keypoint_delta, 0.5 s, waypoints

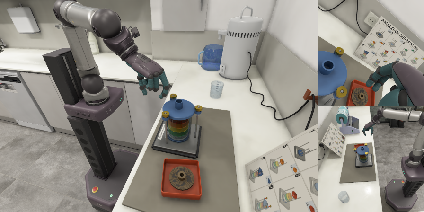R -31 265 458, 2 100 -1, 93 -3 -37, 46, tips 15 16 124, 24 78 126, 6 77 125, -10 41 66, -21 39 60. Base. Camera 567, -3 57 82, 100 5 0

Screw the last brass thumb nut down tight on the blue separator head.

R500502500501499501501499501t500500500i500501500m500500500r500500500l501499499 B500500500
